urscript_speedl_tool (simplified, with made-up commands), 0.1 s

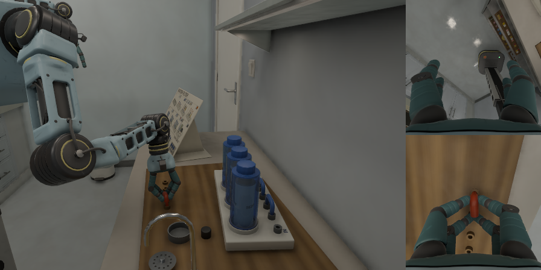R -117 431 707, 12 98 -18, -96 7 -27, 8, tips 18 -11 129, 19 13 130, -19 5 130, -19 -4 129. L -595 65 1217, 0 100 0, 84 0 -54, 112, tips 19 66 131, 19 -66 131, -19 -66 131, -19 66 131. Base. Camera 470, 0 32 95, 100 0 0

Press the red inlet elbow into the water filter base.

right: speedl(in_tool([0.000, 0.000, 0.000, 0.00, 0.00, 0.00]), a=5)
right: rq_move(255)
right: set_thumb([0.000, 0.000, 0.000])
right: set_index([0.000, 0.000, 0.000])
right: set_middle([0.000, 0.000, 0.000])
right: set_ring([0.000, 0.000, 0.000])
left: speedl(in_tool([0.000, 0.000, 0.000, 0.00, 0.00, 0.00]), a=5)
left: rq_move(0)
left: set_thumb([0.000, 0.000, 0.000])
left: set_index([0.000, 0.000, 0.000])
left: set_middle([0.000, 0.000, 0.000])
left: set_ring([0.000, 0.000, 0.000])
set_base([0.000, 0.000, 0.00])
